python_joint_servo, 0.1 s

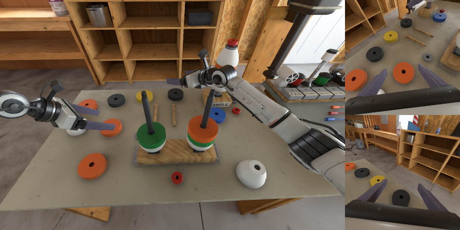R joints 59 21 -53 72 -126 38 1, 738 -30 140, 72 54 -44, 60 -80 0, 110. L joints -49 114 25 111 -70 21 -17, 518 284 75, 49 -42 -76, -65 -76 0, 110. Torso joints 279. Base. Head 0 46. Camera 150 0 489, 69 0 -72, 0 -100 0
right.servo_j([1.033, 0.371, -0.927, 1.264, -2.205, 0.661, 0.023])
right.gripper.move(0.110)
left.servo_j([-0.847, 1.987, 0.436, 1.930, -1.230, 0.370, -0.304])
left.gripper.move(0.110)
torso.move(0.279)
base.move(0.000, 0.000, 0.000)
head.move(0.001, 0.810)

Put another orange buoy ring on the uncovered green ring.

right.servo_j([0.983, 0.342, -0.946, 1.173, -2.191, 0.557, -0.047])
